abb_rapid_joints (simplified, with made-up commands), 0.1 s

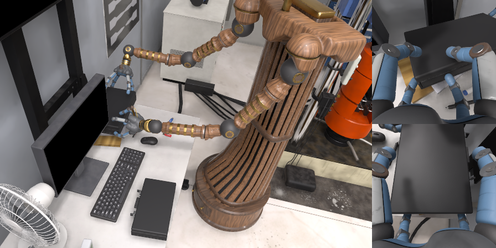R joints 52 38 -26 59 59 -89 45, 755 -529 157, 40 57 -72, 38 -81 -44, 195, tips 0 -110 179, 110 0 179, -5 118 175, -115 6 177. L joints -18 25 -14 61 56 -27 78, 815 -248 136, 57 -73 -37, -42 -65 64, 104, tips 0 49 179, 49 0 179, 0 -74 182, -52 1 179. Torso joints 468. Camera 1067 1128 1407, -34 -66 -67, -92 37 10
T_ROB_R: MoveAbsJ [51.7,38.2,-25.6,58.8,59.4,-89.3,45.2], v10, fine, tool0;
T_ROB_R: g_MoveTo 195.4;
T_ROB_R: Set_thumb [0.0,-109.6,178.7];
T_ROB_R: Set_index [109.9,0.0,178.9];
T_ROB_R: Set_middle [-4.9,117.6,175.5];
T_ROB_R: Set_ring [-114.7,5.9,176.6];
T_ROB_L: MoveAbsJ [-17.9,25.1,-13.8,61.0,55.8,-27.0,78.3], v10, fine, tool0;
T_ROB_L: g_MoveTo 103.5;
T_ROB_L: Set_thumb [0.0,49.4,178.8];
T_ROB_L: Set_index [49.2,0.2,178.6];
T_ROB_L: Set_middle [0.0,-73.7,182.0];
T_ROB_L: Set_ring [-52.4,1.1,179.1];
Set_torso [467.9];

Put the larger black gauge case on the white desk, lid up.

T_ROB_R: MoveAbsJ [51.9,37.0,-24.7,60.5,61.5,-89.9,44.9], v100, fine, tool0;
T_ROB_R: g_MoveTo 191.2;
T_ROB_R: Set_thumb [0.0,-109.7,178.6];
T_ROB_R: Set_index [109.8,0.0,179.0];
T_ROB_R: Set_middle [11.6,81.2,185.5];
T_ROB_R: Set_ring [-93.2,-14.6,183.1];
T_ROB_L: MoveAbsJ [-18.5,24.9,-14.3,62.3,58.5,-27.8,77.3], v200, fine, tool0;
T_ROB_L: g_MoveTo 88.8;
T_ROB_L: Set_thumb [0.0,48.8,178.8];
T_ROB_L: Set_index [49.6,0.3,178.7];
T_ROB_L: Set_middle [-12.9,-11.2,162.0];
T_ROB_L: Set_ring [-49.5,-0.3,178.8];
Set_torso [468.7];
